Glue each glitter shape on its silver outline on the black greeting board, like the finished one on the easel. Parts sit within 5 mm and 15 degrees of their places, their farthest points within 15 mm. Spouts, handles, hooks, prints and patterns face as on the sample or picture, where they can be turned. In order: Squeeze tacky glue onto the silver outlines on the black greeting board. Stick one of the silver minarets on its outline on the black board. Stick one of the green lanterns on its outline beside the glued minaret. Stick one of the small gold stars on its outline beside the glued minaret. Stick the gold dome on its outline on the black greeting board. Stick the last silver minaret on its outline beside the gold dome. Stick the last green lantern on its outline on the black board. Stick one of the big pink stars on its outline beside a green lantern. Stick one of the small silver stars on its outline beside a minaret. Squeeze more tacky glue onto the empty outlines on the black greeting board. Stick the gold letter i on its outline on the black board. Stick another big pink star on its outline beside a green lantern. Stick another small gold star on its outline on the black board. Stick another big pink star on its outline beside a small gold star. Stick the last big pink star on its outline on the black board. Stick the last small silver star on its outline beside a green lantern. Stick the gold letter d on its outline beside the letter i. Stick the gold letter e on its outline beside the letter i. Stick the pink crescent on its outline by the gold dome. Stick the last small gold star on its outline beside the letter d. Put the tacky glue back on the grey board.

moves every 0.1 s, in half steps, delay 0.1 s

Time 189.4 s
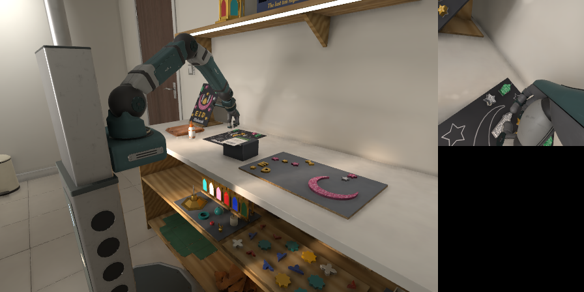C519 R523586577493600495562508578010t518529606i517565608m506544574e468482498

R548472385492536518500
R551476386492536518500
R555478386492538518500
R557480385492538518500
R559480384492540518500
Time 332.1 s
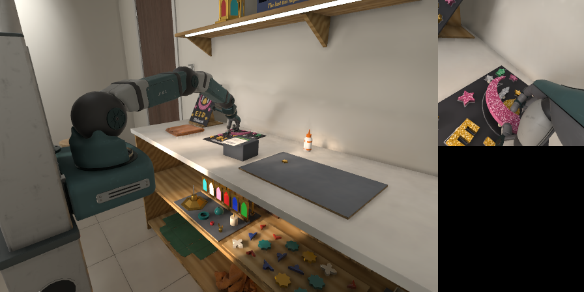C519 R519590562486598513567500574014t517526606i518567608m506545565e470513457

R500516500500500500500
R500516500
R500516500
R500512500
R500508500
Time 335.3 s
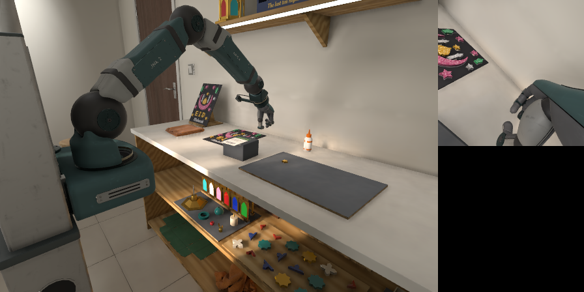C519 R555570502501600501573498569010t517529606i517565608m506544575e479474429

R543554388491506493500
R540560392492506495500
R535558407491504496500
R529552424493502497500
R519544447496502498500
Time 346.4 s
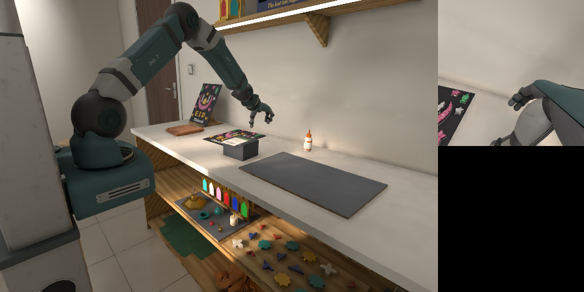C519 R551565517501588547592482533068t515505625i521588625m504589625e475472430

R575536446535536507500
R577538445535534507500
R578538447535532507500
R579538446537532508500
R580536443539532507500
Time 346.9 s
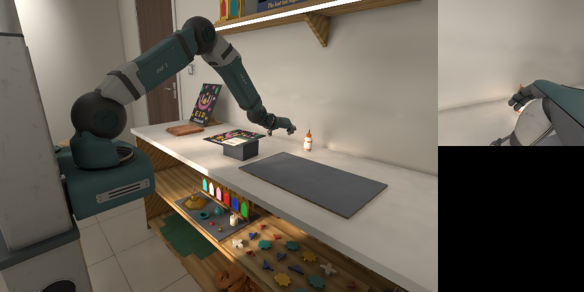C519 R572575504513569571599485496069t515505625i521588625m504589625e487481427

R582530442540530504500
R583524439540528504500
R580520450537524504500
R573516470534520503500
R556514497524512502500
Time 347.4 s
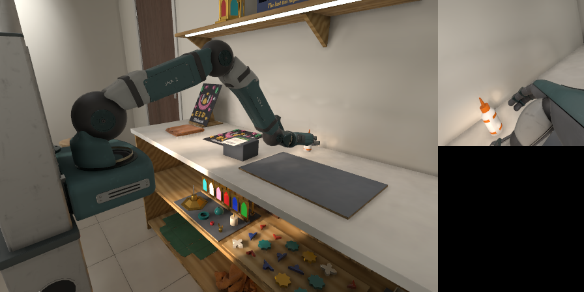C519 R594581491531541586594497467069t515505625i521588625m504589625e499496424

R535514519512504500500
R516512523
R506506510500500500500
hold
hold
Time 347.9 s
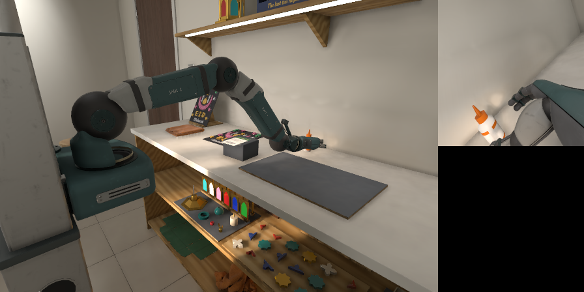C519 R601583495533533588594500465069t515505625i521588625m504589625e502507425

hold
R504504511500498500500
R507510524
R510514532500496500500
R511512533
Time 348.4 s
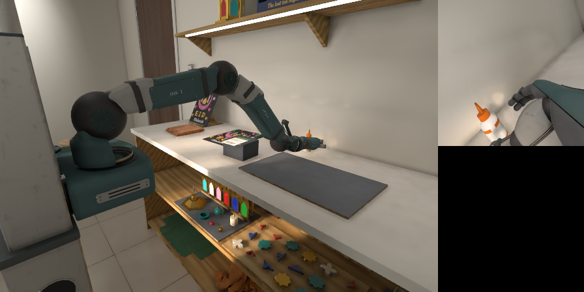C519 R602585498532533589594500466069t515505625i521588625m504589625e502510426

R511512533499496498500
R512512535
R512514535500496500500
R512512532
R510510524500498500500
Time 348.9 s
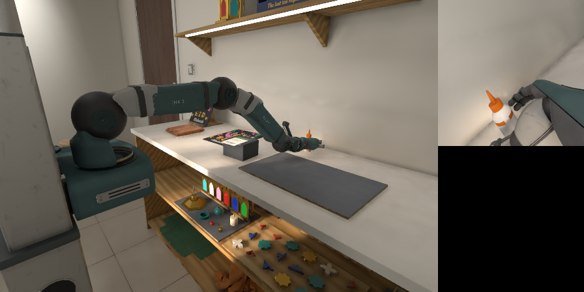C519 R605588508529534590595500469069t515505625i521588625m504589625e502521429

R506508518
R503504510
R502500503500500500500
hold
R499500498
hold
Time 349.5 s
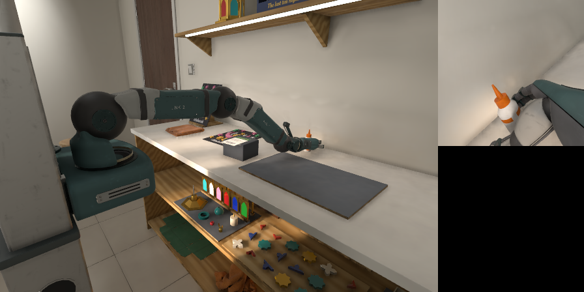C519 R606589511528534590595500470069t515505625i521588625m504589625e502528430

hold
Rt500504500i500495500m500495500
hold
Rt500504500i500495500m500495500
Rt500504500i500495500m500495500
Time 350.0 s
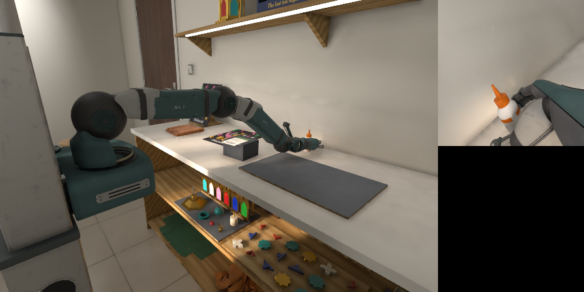C519 R606590511528534590595500470062t515508625i521584625m504585625e502528430

Ri500495500m500495500
Rt500504500i500495500m500495500
Rt500504500i500495500m500495500
Rt500504500i500495500m500495500
Rt500504500i500495500m500495500
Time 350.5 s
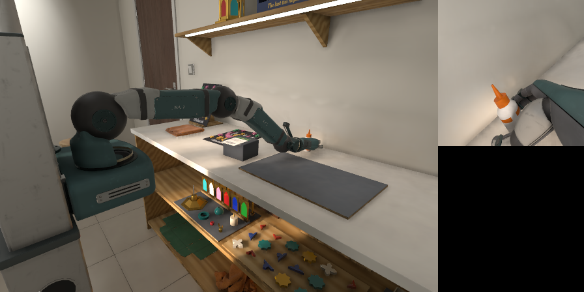C519 R606590511528534590595500470050t515513625i521577625m504578625e502528430

Rt500504500i500495500m500495500
Rt500504500i500495500m500495500
Rt500504500i500495500m500495500
Rt500505500i500495500m500495500
Rt500505500i500495500m500495500
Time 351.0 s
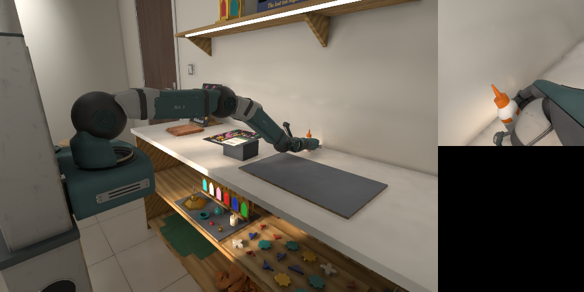C519 R606590511528534590595500470037t516518625i521570625m504570625e502528430

Rt500505500i500495500m500495500
Rt500505500i500495500m500495500
Rt500505500i500495500m500495500
Rt499506500i500495500m500495500
Rt499506500i500495500m500495500
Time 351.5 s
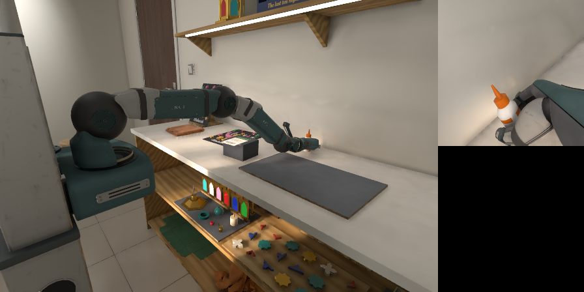C519 R606590511528534590595500470022t516526625i521562625m504563625e502528430

Rt500506500i500495500m500495500
Rt500506500i500495500m500494500
Rt500503499i500499499m500499499
Rt501508497i500496498m500498498
Rt501513496i500492497m500497498
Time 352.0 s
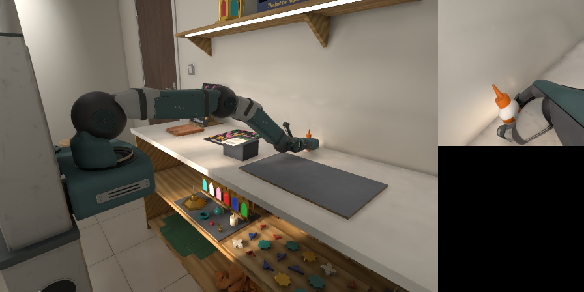C519 R606589511528534590595500470014t515530625i521559626m504559626e502528430

Rt501515496i500491497m500495498
Rt501512497i499491497
hold
hold
R495472496
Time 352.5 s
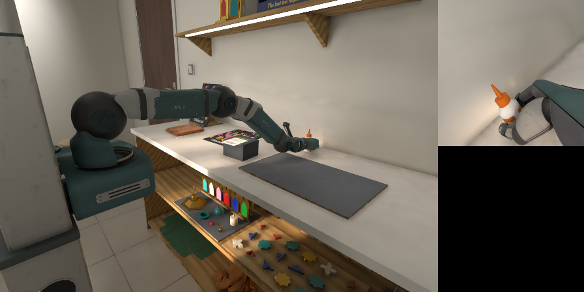C519 R606589511528534590595500470008t515534624i521557625m504557625e502528430

R487446487
R461448458503502501500
R432468429504504500500
R418482414504504500500
R412488408503506501500
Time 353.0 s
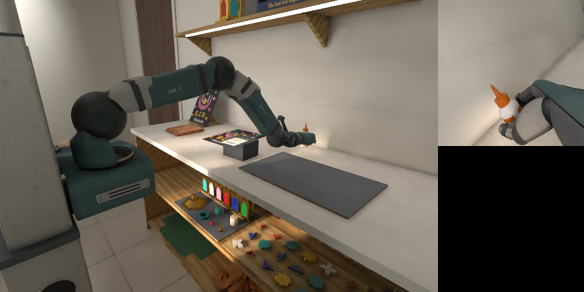C519 R596580499531532590595500468008t514534624i521557625m504557625e500507428

R411492409503506501500
R409492410504506500500
R409492410505506501500
R412492411505506501500
R422498421504506500500
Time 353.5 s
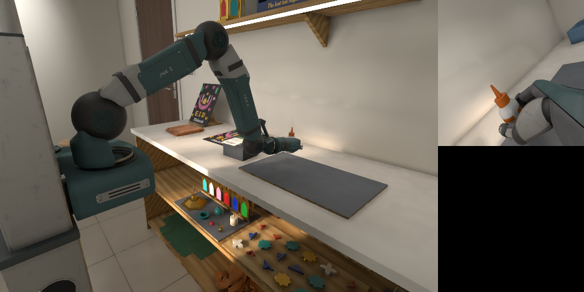C519 R572577474536528589593502462008t514534624i521557625m504557625e495485420

R435508434503506501500
R460524461
R482534485
R495526496
R499510498
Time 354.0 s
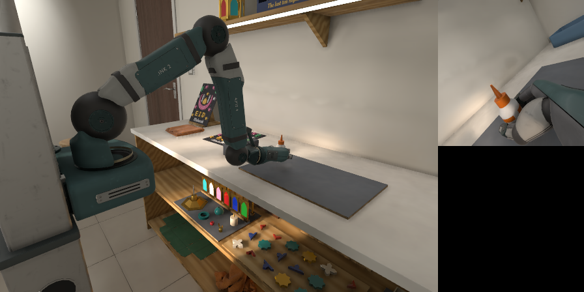C519 R560582461539527588591503459008t514534624i521557625m504557625e495483417

R500500500
hold
hold
R500500500
R500502500502500499500
R500508500
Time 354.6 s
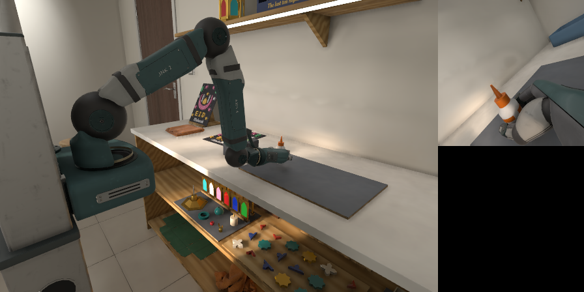C519 R560582461539527588591503459008t514534624i521557625m504557625e495484417

R500514500502500499500
R500516500503500498500
R502516499
R502514499
R500510500
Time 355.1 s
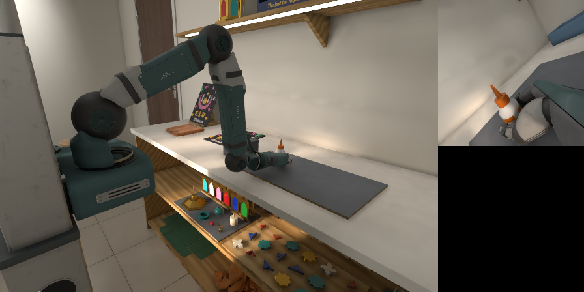C519 R560585461539525589591503459008t514534624i521557625m504557625e498488418

R500508500
R500506500
hold
hold
Rt501506498i500495498m500499499
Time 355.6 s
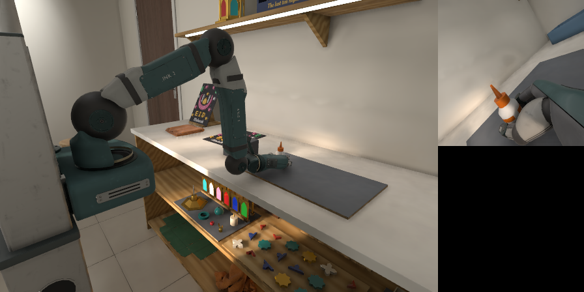C519 R560587461539525589591502459008t514533624i521557624m504557625e498490419

Rt500501500i500499500m500499500
Rt500498500i500502500m500502500
Rt500496500i500504500m500504500
Rt500491500i500511500m500512500
Rt501476500i500525500m500522500
Rt501475501i500527501m500526501
Rt501482500m500520500
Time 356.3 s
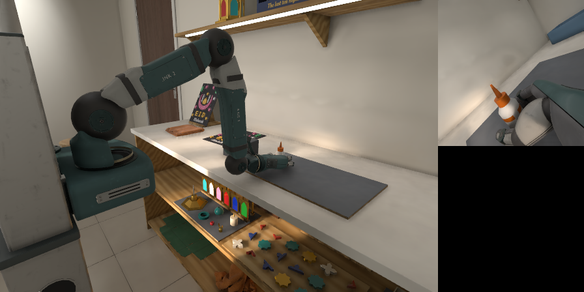C519 R560587461539525589591503459041t515518624i521574625m504573625e498490419

Rt500492500
hold
hold
hold
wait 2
R488492472500504500500
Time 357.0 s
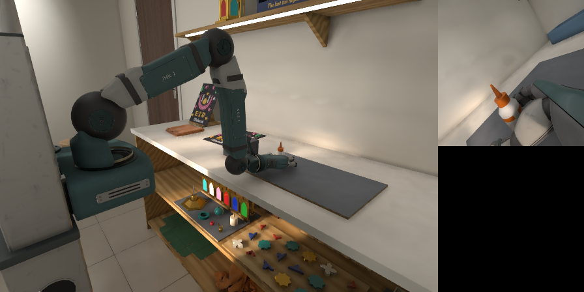C519 R560587461539525589591503459068t515505624i521588626m504588625e498490419

R476482444500508500500
R471472431500510500500
R470464434500510500500
R474460445500508500500
R482464462502506499500
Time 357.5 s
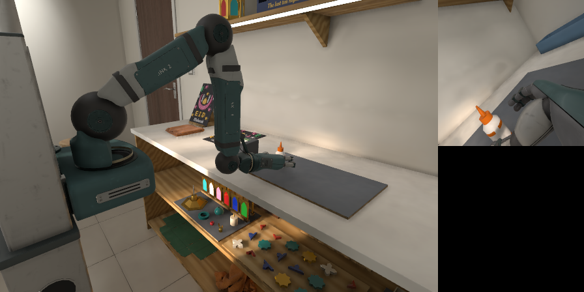C519 R554581446546525585588503452068t515505624i521588626m504588625e497483412

R492480479
R499494494
R500498500500500500500
R500500500
R500498500498500501500t500494500i500506500m500506500
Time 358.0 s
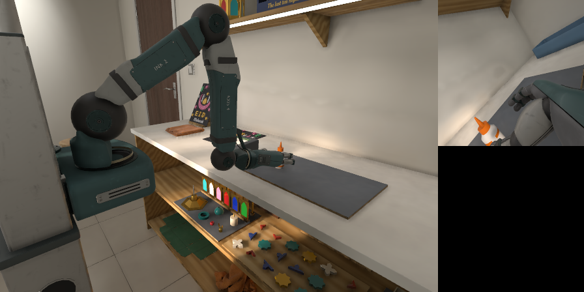C519 R552577442548524584587503450068t515505624i521588626m504588625e495478409

R497482499491498501500t500483499i500514500m500518501
R493462497482496501500i500514499m500517500
R486456492469494502500i500510499
R479458489458490504500i500504498
R475458489452486505500i500504499
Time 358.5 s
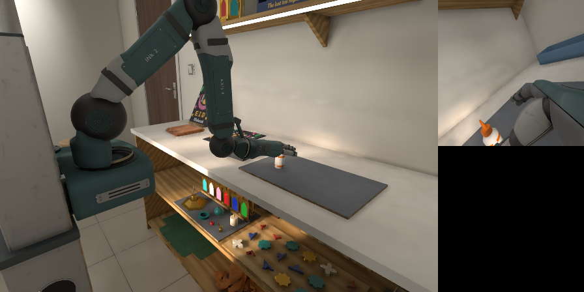C519 R550570441544540580588495454096t515489623i521603625m504606625e487468406

R474458488452484505500
R474460488452482505500
R475462489452480505500
R472462489455478506500
R471464487457476507500
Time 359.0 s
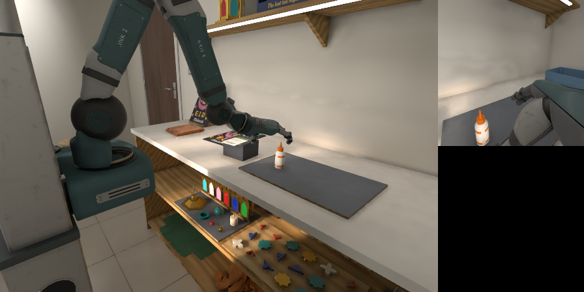C519 R542560437530574560595483474096t515488623i521606624m504606625e465451396

R468466486457474507500
R468470486457472507500
R466476485458472508500
R465480484461470509500
R462484483461468509500
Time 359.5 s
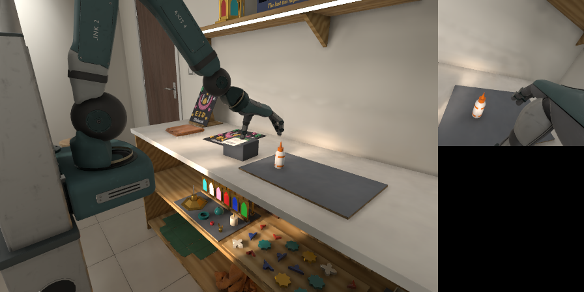C519 R532553432513594531599485506096t515488623i521606624m504606625e444444388

R459490482463468508500
R459498482466466509500
R454504481468468510500
R432512468481480507500
R434512467
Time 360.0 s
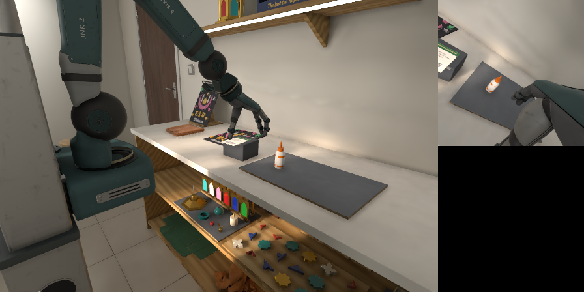C519 R520552425500600502593499538096t515488623i521606624m504606625e434443384

R465504484498500501500
hold
hold
R500500500500500500500
hold
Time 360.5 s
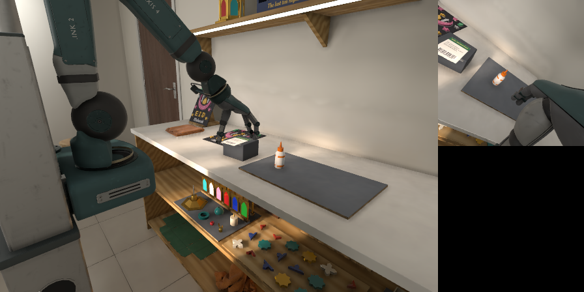C519 R513553421499600500592500539096t515488623i521606624m504606625e427443381

hold
hold
hold
hold
hold
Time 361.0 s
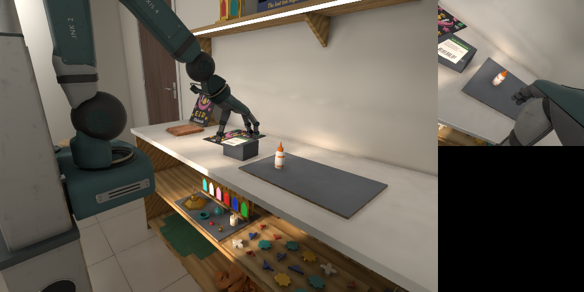C519 R513553421500600500592500539096t515488623i521606624m504606625e427443381

hold
hold
hold
hold
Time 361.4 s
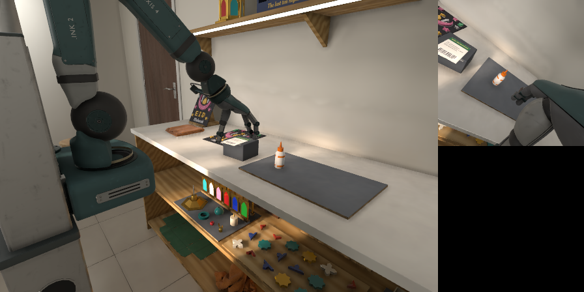C519 R513553421500600500592500539096t515488623i521606624m504606625e427443381

hold
hold
hold
hold
hold
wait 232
done
